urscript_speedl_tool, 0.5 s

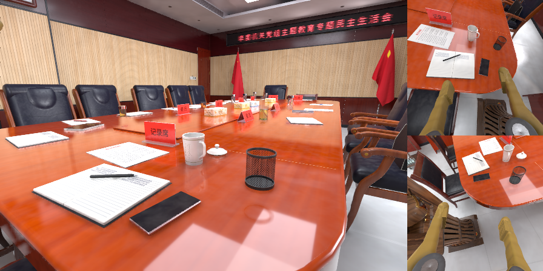R 224 -77 84, -58 68 44, 79 35 51, 100. L -310 -59 285, 48 65 59, 88 -38 -30, 90. Camera 272, 0 23 97, 100 1 0

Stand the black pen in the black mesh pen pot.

speedl(in_tool([0.000, 0.000, 0.000, 0.00, 0.00, 0.00]), a=5) # right
rq_move(0) # right
speedl(in_tool([0.080, -0.103, 0.166, -0.35, 0.02, 0.58]), a=5) # left
rq_move(160) # left
